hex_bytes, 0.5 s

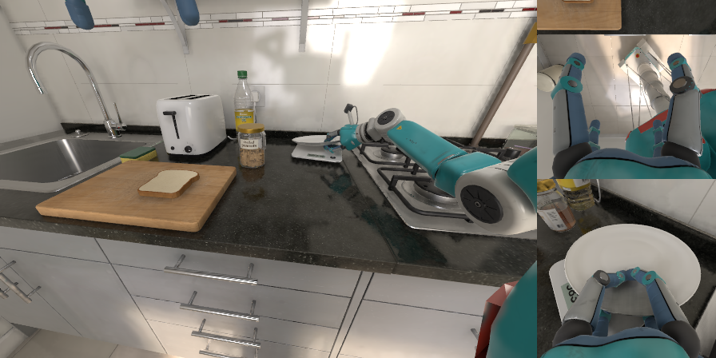R 216 210 655, -54 45 71, 75 63 17, 7, tips 0 -5 122, 6 0 123, 0 15 123, -13 0 122. L -125 -50 159, 0 100 0, 80 0 60, 126, tips 0 73 123, 73 0 123, 0 -73 123, -73 0 123. Camera 255, 0 48 88, 100 0 0

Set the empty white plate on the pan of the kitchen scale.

7FE8068057FC7F9802DB78006D78829968138F67FA9488946B18138A57FF800800800800800000800800800800800800800800800800800800
